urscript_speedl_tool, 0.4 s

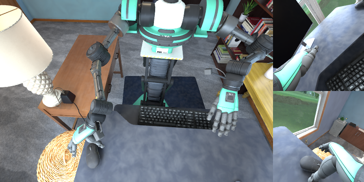R -208 600 126, 9 94 -33, -96 0 -27, 96, tips 15 -12 123, 21 106 124, 4 106 126, -13 107 122, -28 104 102. L 350 558 276, 0 100 2, 23 -2 97, 28, tips 55 -104 74, 26 -141 100, 5 -153 102, -17 -145 97, -40 -123 85. Camera 966, 0 81 58, 100 1 0

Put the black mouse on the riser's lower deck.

speedl(in_tool([0.000, -0.002, 0.061, 0.00, 0.00, 0.00]), a=5) # right
rq_move(46) # right
set_thumb([0.000, 0.039, 0.003]) # right
set_index([0.000, -0.029, 0.003]) # right
set_middle([0.000, -0.030, 0.000]) # right
set_ring([0.000, -0.030, 0.000]) # right
set_little([0.000, -0.022, 0.011]) # right
speedl(in_tool([0.000, 0.000, 0.000, 0.00, 0.00, 0.00]), a=5) # left
rq_move(181) # left
set_thumb([0.000, 0.000, 0.000]) # left
set_index([0.000, 0.000, 0.000]) # left
set_middle([0.000, 0.000, 0.000]) # left
set_ring([0.000, 0.000, 0.000]) # left
set_little([0.000, 0.000, 0.000]) # left
